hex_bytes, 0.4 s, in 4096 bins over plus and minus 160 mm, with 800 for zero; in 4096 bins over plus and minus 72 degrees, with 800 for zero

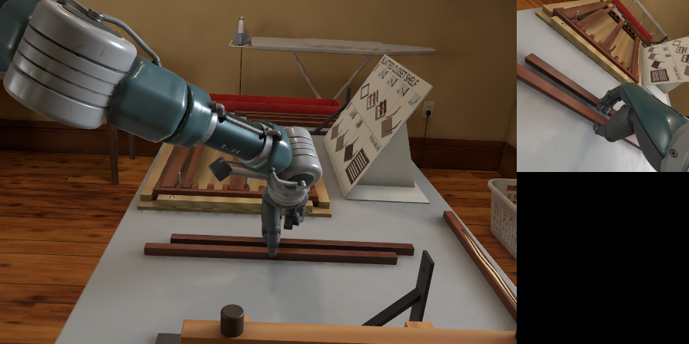R 44 434 744, 0 100 0, 0 0 100, 23, tips 15 28 125, 24 65 126, 7 66 126, -10 40 66, -21 39 60. Base. Camera 464, 2 38 93, 100 -5 0

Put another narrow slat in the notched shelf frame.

806806872800800800FFE8148BD7C27F079F7E27F97A37D88007FF7E88017FD7E5800800800
